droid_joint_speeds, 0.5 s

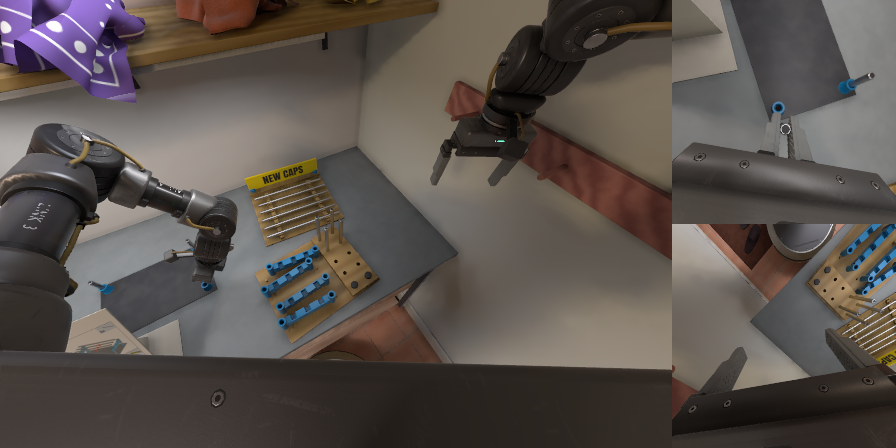R joints 130 34 -119 115 -71 26 167, 496 -255 440, 0 0 -100, 0 100 0, 110. L joints 86 30 -138 108 -74 -23 86, 412 417 105, -2 51 -86, 100 5 0, 11. Torso joints 887. Base. Head 1 54. Camera 144 1 773, 57 1 -82, 2 -100 0

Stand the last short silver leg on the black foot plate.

[-0.01, 0.01, -0.01, 0.00, 0.01, -0.01, -0.01, 0.00, -0.21, 0.17, 0.11, -0.19, 0.08, -0.16, -0.29, 1.00, 0.004, 0.000, 0.000, 0.000, 0.00, 0.00]
